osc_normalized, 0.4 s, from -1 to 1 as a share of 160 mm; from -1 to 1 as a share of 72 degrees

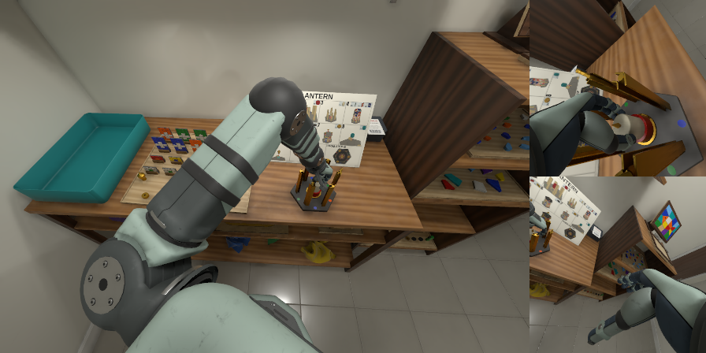R 404 -253 422, 1 0 -100, 100 0 1, 81, tips 13 -10 103, 18 89 104, 3 90 105, -11 90 102. L 582 108 81, -8 11 -99, -89 44 12, 31, tips 13 -16 104, 20 -60 106, 5 -61 105, -9 -36 47. Base. Head 33 53. Camera 117 39 684, 51 33 -80, 55 -84 0

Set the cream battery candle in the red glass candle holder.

[0.000, 0.000, 0.000, 0.000, 0.000, 0.000, -1.00, 0.000, 0.000, 0.000, 0.000, 0.000, 0.000, 0.000, 0.000, 0.000, 0.000, 0.000, 0.000, 0.000, 0.000, -0.083, 0.000, 0.000, 0.000, 0.58, 0.000, 0.000, 0.000, 0.000, 0.000, 0.000, 0.000, 0.000, 0.000, 0.000, 0.000, 0.000, 0.000, 0.000, 0.000, 0.000, 0.000]
